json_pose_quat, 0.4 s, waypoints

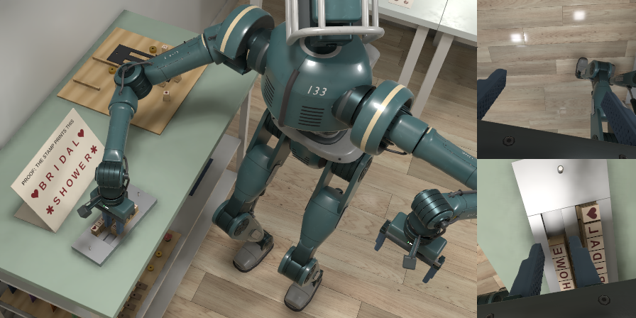R 552 -237 53, 11 1 -99, 12 -99 0, 30. L 296 433 302, 0 0 -100, 0 -100 0, 110. Base. Camera 1044 499 1456, -50 -35 -79, -63 78 5
{"right": {"position": [0.552, -0.237, 0.053], "rotation": [0.001, -0.997, -0.058, -0.053], "gripper": 0.030}, "left": {"position": [0.296, 0.433, 0.302], "rotation": [0.000, 1.000, 0.000, 0.000], "gripper": 0.110}, "base": [0.000, 0.000, 0.000]}

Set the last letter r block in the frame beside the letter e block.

{"right": {"position": [0.478, -0.273, 0.081], "rotation": [0.000, -0.990, -0.131, -0.050]}}
